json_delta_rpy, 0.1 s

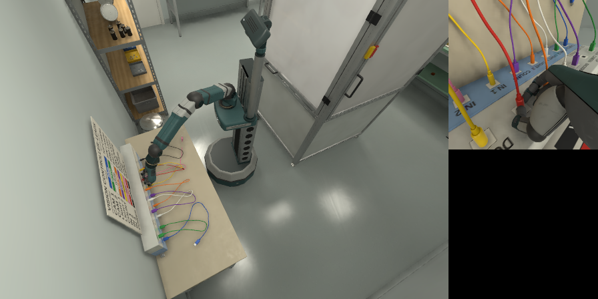R 691 461 147, 76 -16 -62, -19 87 -46, 1, tips 17 35 107, 19 57 109, 6 45 63. Base. Camera 349 1069 1283, -13 -52 -84, -97 24 1

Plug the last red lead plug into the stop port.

{"arm": {"position": {"x": -1.3, "y": 0.7, "z": 2.4}, "grip": 0.03, "thumb": {"thumb_x": -0.7, "thumb_y": -4.5, "thumb_z": 1.5}, "index": {"index_x": -0.7, "index_y": 4.5, "index_z": 1.5}}}
